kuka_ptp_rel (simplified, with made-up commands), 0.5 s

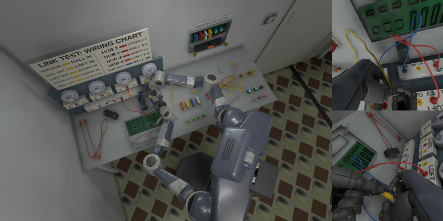R joints 50 73 -77 71 75 -68 -23, 595 -295 183, -7 -18 -98, 79 59 -16, 13, tips 17 27 106, 17 67 108, 7 44 72, -10 41 63, -22 39 57. L joints -21 73 -95 56 27 -45 -90, 571 -271 192, 91 -42 -2, 13 24 96, 0, tips 15 -39 125, 16 -56 126, 6 -44 64, -10 -41 58, -21 -40 52. Torso joints 690. Base. Camera 220 192 1474, 17 -32 -93, -91 -40 -3

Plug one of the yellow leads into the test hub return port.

R: PTP_REL {A1 0.89, A2 3.09, A3 3.15, A4 -2.15, A5 2.26, A6 -3.18, A7 -3.04}
R: GRIP(13.9)
R: SET_ring({ring_x 0.1, ring_y -1.3, ring_z 1.1})
R: SET_little({little_x 0.5, little_y -0.8, little_z 1.1})
L: PTP_REL {A1 -0.04, A2 0.01, A3 0.01, A4 0.03, A5 -0.03, A6 -0.07, A7 0.03}
L: SET_ring({ring_x 0.4, ring_y -1.7, ring_z -0.8})
